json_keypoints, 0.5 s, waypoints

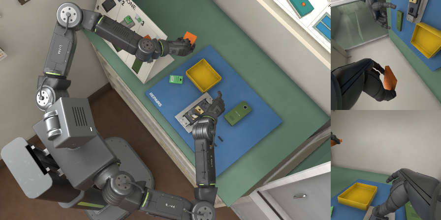R 583 -128 137, 29 62 -73, 95 -12 28, 48, tips 13 -2 104, 13 80 105, 5 36 62, -9 34 55, -18 33 49. L 629 91 254, 85 31 -42, -34 94 0, 27, tips 13 -13 105, 13 -68 105, 6 -38 53, -9 -36 47, -18 -35 43. Base. Camera 157 -394 1448, 18 25 -95, 78 -62 -2
{"right": {"points": [548.4, -201.5, 225.2, 551.3, -123.7, 127.8, 615.6, -131.5, 146.9], "thumb": [12.8, -1.8, 104.5], "index": [12.7, 80.2, 105.4], "middle": [5.4, 36.4, 62.2], "ring": [-8.7, 33.9, 55.3], "little": [-18.3, 33.5, 49.5]}, "left": {"points": [526.8, 54.0, 304.2, 620.9, 113.3, 253.5, 637.1, 68.9, 253.6], "thumb": [12.7, -12.8, 104.6], "index": [13.0, -67.7, 105.3], "middle": [5.6, -37.7, 52.9], "ring": [-8.8, -36.2, 46.7], "little": [-18.4, -34.9, 42.9]}, "base": [0.0, 0.0, 0.000]}

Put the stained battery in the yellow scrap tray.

{"right": {"points": [520.5, -189.1, 194.8, 487.0, -121.7, 95.6, 554.2, -121.8, 95.5], "thumb": [12.8, -2.3, 104.4], "index": [12.6, 79.6, 105.3], "ring": [-8.7, 34.0, 55.3], "little": [-17.6, 33.6, 48.8]}, "left": {"points": [526.8, 53.9, 304.0, 623.6, 106.0, 253.3, 634.5, 76.0, 253.4], "thumb": [14.5, -32.6, 100.6], "index": [14.6, -48.3, 102.1], "middle": [5.6, -37.7, 52.8], "ring": [-9.0, -35.6, 47.0], "little": [-18.0, -34.9, 43.0]}, "base": [0.1, -0.1, 0.000]}
